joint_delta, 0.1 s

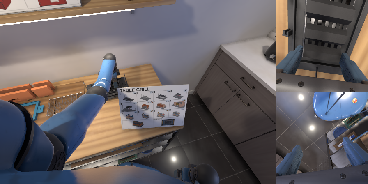R joints -1 -44 143 0 -99 1, 174 -214 930, 0 0 -100, 0 100 0, 94. L joints 12 48 42 -1 -89 -71, 675 345 944, -1 1 -100, 86 51 0, 85. Torso joints 763. Base. Camera 101 17 1679, 57 14 -81, 24 -97 0

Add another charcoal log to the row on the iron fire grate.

L500500500500500500507 B500500500
